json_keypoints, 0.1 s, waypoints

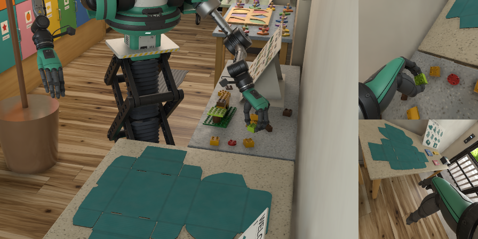R 329 -461 211, 0 0 -100, 100 0 0, 96, tips 15 -12 123, 21 106 124, 4 106 125, -13 107 122, -28 104 102. L 606 183 55, 2 -1 -100, -94 -33 -1, 26, tips 14 -24 124, 23 -64 126, 6 -65 125, -10 -43 56, -22 -42 51. Base. Camera 1891 -763 843, -81 40 -44, 44 90 2
{"right": {"points": [329.5, -460.7, 331.0, 271.5, -460.6, 211.0, 387.5, -460.6, 211.0], "thumb": [14.9, -12.0, 123.1], "index": [21.1, 105.6, 124.2], "middle": [3.9, 106.3, 125.3], "ring": [-12.6, 106.7, 121.6], "little": [-28.2, 104.4, 102.2]}, "left": {"points": [603.4, 184.5, 175.4, 584.0, 175.6, 55.2, 627.1, 190.6, 55.8], "thumb": [14.4, -24.1, 124.3], "index": [23.4, -64.3, 125.7], "middle": [5.6, -65.3, 124.9], "ring": [-10.2, -42.7, 55.6], "little": [-21.8, -42.0, 50.6]}, "base": [0.0, 0.0, 0.000]}

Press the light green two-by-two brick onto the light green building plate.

{"right": {"points": [329.7, -460.5, 331.3, 271.7, -460.4, 211.3, 387.7, -460.5, 211.3]}, "left": {"points": [575.8, 175.4, 172.1, 561.7, 167.8, 52.2, 590.2, 180.3, 52.1], "thumb": [18.1, -55.9, 113.3], "index": [21.1, -46.5, 119.6], "middle": [5.5, -51.7, 119.1], "ring": [-10.6, -43.4, 55.4], "little": [-21.5, -42.0, 50.5]}, "base": [0.0, 0.1, -0.001]}
